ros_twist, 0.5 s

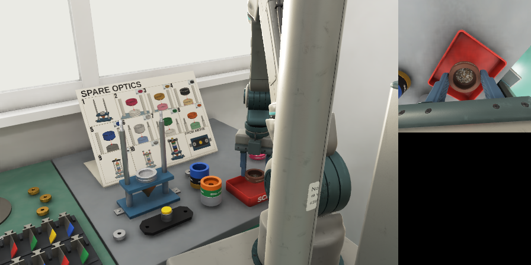R 383 -130 58, 0 0 -100, -70 -71 0, 55. Camera -319 378 541, 83 -40 -39, -44 -90 -1

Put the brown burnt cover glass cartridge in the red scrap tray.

twist: {linear: {x: -0.006, y: 0.003, z: -0.062}, angular: {x: 0.00, y: 0.00, z: 0.00}}
gripper: {position: 0.045}
